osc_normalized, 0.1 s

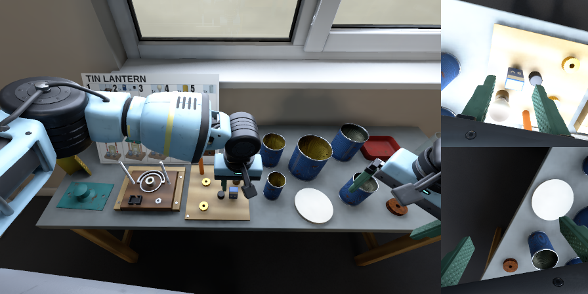R 392 -296 206, 1 0 -100, 70 71 1, 110. L 475 -3 87, 1 0 -100, -8 100 0, 48. Base. Head 6 50. Camera 199 8 583, 64 7 -77, 11 -99 0

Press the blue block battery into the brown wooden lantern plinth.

[0.000, 0.000, 0.000, 0.000, 0.000, 0.000, -1.00, 0.013, 0.004, -0.002, 0.000, 0.000, -0.009, 0.13, 0.000, 0.000, 0.000, 0.000, 0.000]
